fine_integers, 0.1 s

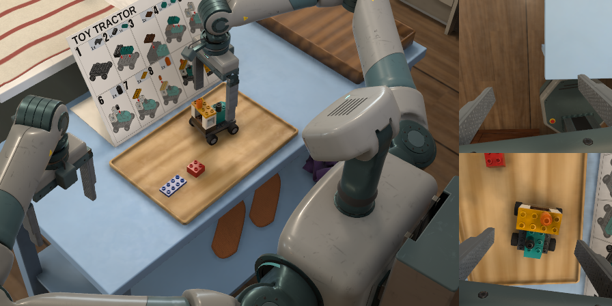R 581 -295 111, 0 0 -100, 96 -28 0, 124. L 517 252 247, 0 0 -100, 0 -100 0, 128. Camera -216 749 1358, 39 -55 -74, -79 -61 3
58127,-29486,11069,-25125,-18830,22,12379,51746,25172,24740,-31406,-16,37,12800

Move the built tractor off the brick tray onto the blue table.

58169,-29577,6967,-25122,-18833,-11,12379,51734,25164,24767,-31406,-15,23,12800
